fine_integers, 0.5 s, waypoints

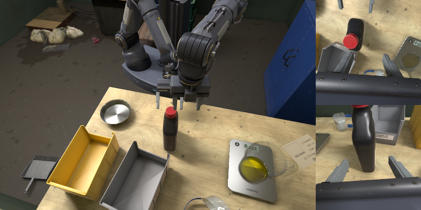R 346 256 129, 77 43 -47, 49 -87 0, 91. L 416 361 281, 0 0 -100, -51 86 0, 66. Camera 767 495 770, -50 -36 -79, -54 84 -4
34557,25641,12854,-24067,-6341,-14495,9079,41565,36136,28143,8378,-30255,71,6557

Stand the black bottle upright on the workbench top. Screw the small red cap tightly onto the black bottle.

34515,25504,12855,-24089,-6338,-14487,9079,41314,37740,28362,8379,-30253,20,6557
